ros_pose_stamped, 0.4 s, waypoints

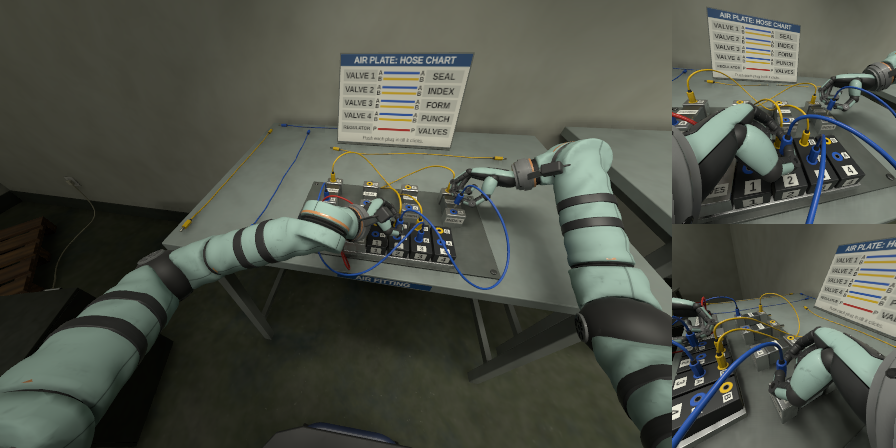R 628 -192 79, -39 59 -70, 80 60 6, 3, tips 14 27 90, 15 48 92, 5 38 53. L 534 -64 80, 8 -79 -61, -100 -9 -1, 3, tips 16 -27 90, 15 -48 92, 5 -38 52. Base. Head 9 33. Camera 200 13 423, 68 12 -72, 14 -99 -3
right_pose: {position: {x: 0.6277, y: -0.1919, z: 0.0792}, orientation: {x: -0.401, y: -0.831, z: -0.196, w: 0.331}}
right_gripper: {position: 0.0034}
right_thumb: {thumb_x: 0.0141, thumb_y: 0.0271, thumb_z: 0.0903}
right_index: {index_x: 0.0152, index_y: 0.0483, index_z: 0.0920}
right_middle: {middle_x: 0.0054, middle_y: 0.0378, middle_z: 0.0528}
left_pose: {position: {x: 0.5344, y: -0.0642, z: 0.0799}, orientation: {x: 0.660, y: -0.607, z: 0.331, w: 0.293}}
left_gripper: {position: 0.0032}
left_thumb: {thumb_x: 0.0155, thumb_y: -0.0274, thumb_z: 0.0904}
left_index: {index_x: 0.0153, index_y: -0.0479, index_z: 0.0918}
left_middle: {middle_x: 0.0051, middle_y: -0.0384, middle_z: 0.0521}
base: {forward: 0.0000, left: 0.0000, turn_left: 0.000}
head: {pan: 0.149, tilt: 0.581}

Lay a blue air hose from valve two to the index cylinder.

right_pose: {position: {x: 0.6265, y: -0.1934, z: 0.0757}, orientation: {x: -0.408, y: -0.830, z: -0.180, w: 0.335}}
right_gripper: {position: 0.0000}
right_thumb: {thumb_x: 0.0146, thumb_y: 0.0330, thumb_z: 0.0873}
right_index: {index_x: 0.0166, index_y: 0.0418, index_z: 0.0882}
right_middle: {middle_x: 0.0054, middle_y: 0.0378, middle_z: 0.0529}
left_pose: {position: {x: 0.5347, y: -0.0650, z: 0.0763}, orientation: {x: 0.649, y: -0.602, z: 0.353, w: 0.302}}
left_gripper: {position: 0.0000}
left_thumb: {thumb_x: 0.0162, thumb_y: -0.0334, thumb_z: 0.0881}
left_index: {index_x: 0.0162, index_y: -0.0411, index_z: 0.0879}
left_middle: {middle_x: 0.0052, middle_y: -0.0375, middle_z: 0.0529}
base: {forward: -0.0002, left: -0.0001, turn_left: 0.000}
